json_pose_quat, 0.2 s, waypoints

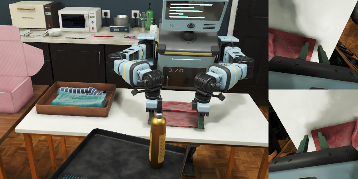R 640 -181 826, 1 1 -100, -100 1 -1, 32. L 643 38 825, 0 1 -100, 100 -1 0, 31. Base. Camera 1688 -160 1477, -90 -9 -43, -10 99 1
{"right": {"position": [0.640, -0.181, 0.826], "rotation": [0.006, -0.702, 0.712, -0.001], "gripper": 0.032}, "left": {"position": [0.643, 0.038, 0.825], "rotation": [0.003, -0.709, -0.705, -0.002], "gripper": 0.031}, "base": [0.000, 0.000, 0.000]}

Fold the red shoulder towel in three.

{"right": {"position": [0.639, -0.180, 0.820]}, "left": {"position": [0.643, 0.039, 0.818]}}
